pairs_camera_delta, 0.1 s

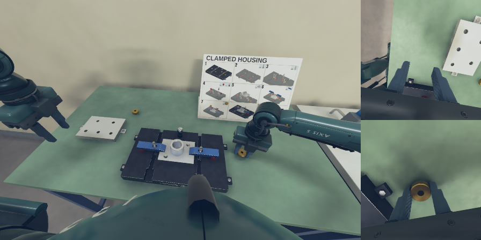R 245 131 535, -1 69 72, 93 27 -24, 33. L -364 34 398, 0 70 71, 14 -70 70, 42. Base. Head 7 46. Camera 492, 0 -70 -72

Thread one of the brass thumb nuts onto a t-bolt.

R: position x=-6 y=-13 z=-15 rotation rx=+0.0 ry=-0.7 rz=-0.7 grip=-33 | base forward=+0 left=+0 turn_left=+0.0 | head pan=+0.2 tilt=+0.0
